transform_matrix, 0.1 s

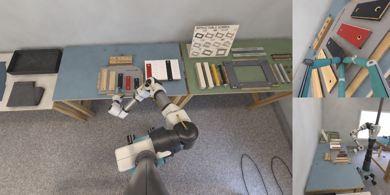R 598 66 38, 83 -24 -50, -49 11 -86, 4, tips 0 -8 199, 6 5 199, -7 6 199. Base. Camera 30 -20 1135, 34 -11 -93, -30 -95 0
matrix: -0.264 -0.492 0.829 0.598 -0.964 0.107 -0.243 0.066 0.031 -0.864 -0.503 0.038; gripper: 0.004; thumb: 0.000 -0.008 0.199; index: 0.006 0.005 0.199; middle: -0.007 0.006 0.199
base: 0.000 0.000 0.000

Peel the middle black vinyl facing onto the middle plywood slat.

matrix: -0.264 -0.492 0.829 0.598 -0.964 0.107 -0.244 0.065 0.031 -0.864 -0.503 0.038; gripper: 0.020; thumb: 0.000 -0.016 0.199; index: 0.015 0.009 0.200; middle: -0.014 0.008 0.199
